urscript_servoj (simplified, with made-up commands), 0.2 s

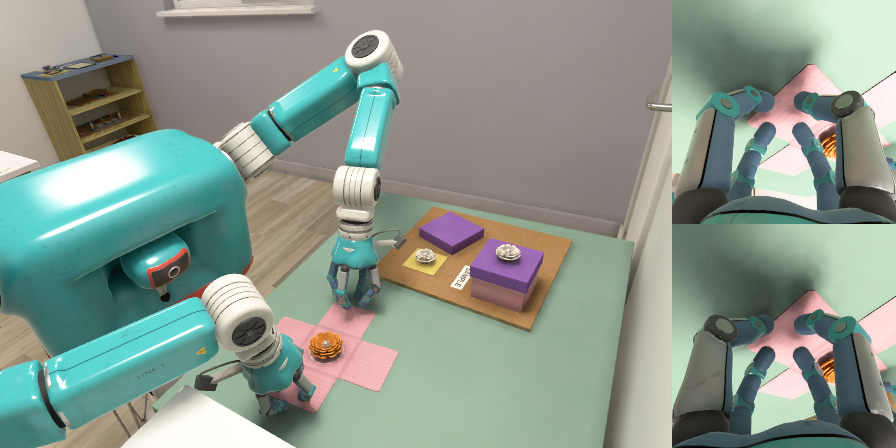R joints 95 30 -73 88 99 -77 -31, 454 24 28, -8 25 -97, -30 92 26, 28, tips 0 -21 123, 21 0 123, 0 21 123, -20 0 123. L joints 127 78 -125 131 -74 44 79, 387 232 27, 8 -24 -97, 95 30 0, 26, tips 0 20 123, 20 0 122, 0 -19 122, -20 0 123. Torso joints 270. Base. Camera 858 -199 589, -64 56 -53, 70 71 -10
right: servoj([1.6630, 0.5188, -1.2695, 1.5406, 1.7301, -1.3459, -0.5436])
right: rq_move(199)
right: set_thumb([0.000, -0.021, 0.123])
right: set_index([0.021, 0.000, 0.123])
right: set_middle([0.000, 0.021, 0.123])
right: set_ring([-0.020, 0.000, 0.123])
left: servoj([2.2143, 1.3609, -2.1898, 2.2794, -1.2846, 0.7717, 1.3830])
left: rq_move(202)
left: set_thumb([0.000, 0.020, 0.123])
left: set_index([0.020, 0.000, 0.122])
left: set_middle([0.000, -0.019, 0.122])
left: set_ring([-0.020, 0.000, 0.123])
set_torso([0.270])
set_base([0.000, 0.000, 0.0000])

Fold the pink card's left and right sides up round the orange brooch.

right: servoj([1.6537, 0.5064, -1.2786, 1.5361, 1.7164, -1.3362, -0.5366])
right: rq_move(198)
left: servoj([2.1913, 1.3354, -2.1932, 2.2728, -1.3101, 0.7457, 1.4041])
left: rq_move(200)
left: set_thumb([0.000, 0.021, 0.122])
left: set_index([0.021, 0.000, 0.123])
left: set_middle([0.000, -0.020, 0.123])
left: set_ring([-0.021, 0.000, 0.123])
